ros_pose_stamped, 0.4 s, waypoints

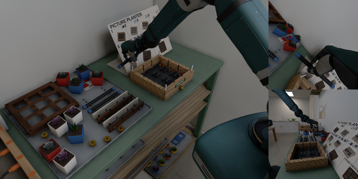R 725 179 162, 29 -8 -95, 87 43 23, 3, tips 16 34 125, 16 59 126, 6 45 63. Base. Camera -133 456 730, 72 -26 -65, -34 -94 -1
pose: {position: {x: 0.7248, y: 0.1788, z: 0.1624}, orientation: {x: 0.534, y: 0.832, z: 0.046, w: 0.143}}
gripper: {position: 0.0028}
thumb: {thumb_x: 0.0157, thumb_y: 0.0341, thumb_z: 0.1245}
index: {index_x: 0.0163, index_y: 0.0590, index_z: 0.1256}
middle: {middle_x: 0.0064, middle_y: 0.0448, middle_z: 0.0629}
base: {forward: 0.0000, left: 0.0000, turn_left: 0.000}

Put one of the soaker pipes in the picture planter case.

pose: {position: {x: 0.7424, y: 0.0736, z: 0.1453}, orientation: {x: 0.543, y: 0.808, z: 0.032, w: 0.227}}
gripper: {position: 0.0000}
thumb: {thumb_x: 0.0179, thumb_y: 0.0510, thumb_z: 0.1186}
index: {index_x: 0.0186, index_y: 0.0432, index_z: 0.1197}
middle: {middle_x: 0.0064, middle_y: 0.0449, middle_z: 0.0630}
